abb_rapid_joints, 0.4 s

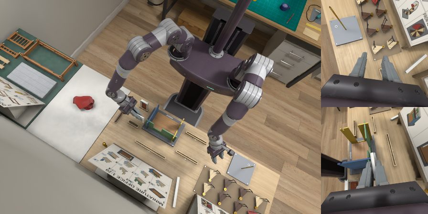R joints 24 43 38 68 -134 -61 -148, 465 -214 229, 1 69 -73, 100 -1 0, 12. L joints 0 26 48 92 86 -30 153, 449 300 214, 24 50 -83, 89 -45 -1, 39. Torso joints 879. Base. Camera 785 0 1329, -37 -11 -92, -49 87 9
T_ROB_R: MoveAbsJ [24.0,43.1,38.2,68.1,-133.8,-60.9,-147.9], vmax, fine, tool0;
T_ROB_R: g_MoveTo 11.7;
T_ROB_L: MoveAbsJ [0.2,26.1,47.9,91.7,85.9,-29.7,153.0], vmax, fine, tool0;
T_ROB_L: g_MoveTo 39.1;
Set_torso [879.0];
Set_base [0.0,0.0,0.0];

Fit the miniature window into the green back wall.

T_ROB_R: MoveAbsJ [14.4,32.8,44.1,77.7,-124.4,-54.6,-149.4], vmax, fine, tool0;
T_ROB_R: g_MoveTo 0.0;
T_ROB_L: MoveAbsJ [0.2,26.1,48.0,91.7,85.8,-29.6,153.0], vmax, fine, tool0;
